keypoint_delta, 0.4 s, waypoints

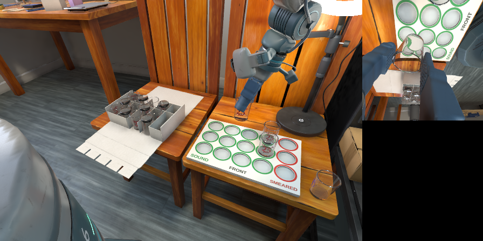R 159 331 475, -31 95 6, -57 -13 -81, 48. Base. Camera 901, -4 62 78, 100 7 0

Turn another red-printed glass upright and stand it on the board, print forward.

R533555486507490524514508531 B500500500
